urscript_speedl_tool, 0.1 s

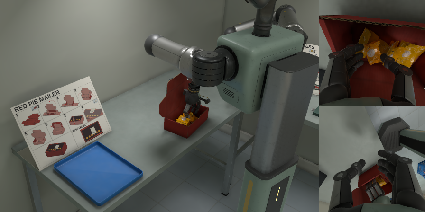R 381 918 1672, -1 99 -17, 39 -15 -91, 30, tips 0 -25 145, 23 23 147, 0 23 146, -23 23 147. L 188 1002 1575, -6 99 14, -55 9 -83, 41, tips 0 30 145, 23 -28 146, 0 -28 146, -23 -28 147. Base. Camera 1051, 1 52 85, 100 -2 0

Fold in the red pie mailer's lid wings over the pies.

speedl(in_tool([0.000, 0.000, 0.000, 0.00, 0.00, 0.00]), a=5) # right
rq_move(194) # right
set_thumb([0.000, 0.000, 0.000]) # right
set_index([0.000, 0.000, 0.000]) # right
set_middle([0.000, 0.000, 0.000]) # right
set_ring([0.000, 0.000, 0.000]) # right
speedl(in_tool([0.000, 0.000, 0.000, 0.00, 0.00, 0.00]), a=5) # left
rq_move(170) # left
set_thumb([0.000, 0.000, 0.000]) # left
set_index([0.000, 0.000, 0.000]) # left
set_middle([0.000, 0.000, 0.000]) # left
set_ring([0.000, 0.000, 0.000]) # left
set_base([0.000, 0.000, 0.00])
